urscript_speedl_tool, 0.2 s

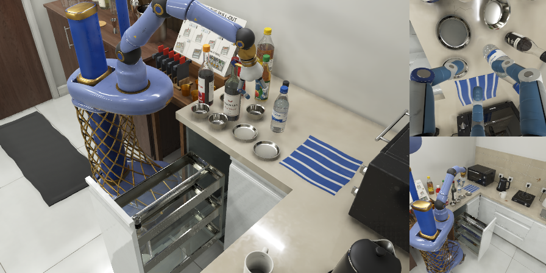R 208 790 1206, 26 96 10, 94 -28 20, 51, tips 0 -34 147, 29 16 147, -29 17 147. Base. Camera 1480, 0 65 76, 100 -1 0

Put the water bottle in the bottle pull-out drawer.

speedl(in_tool([0.039, 0.220, -0.043, 0.03, -0.19, 0.43]), a=5)
rq_move(163)
set_thumb([0.000, 0.000, 0.000])
set_index([0.000, 0.000, 0.000])
set_middle([0.000, 0.000, 0.000])
set_base([0.000, 0.000, 0.00])
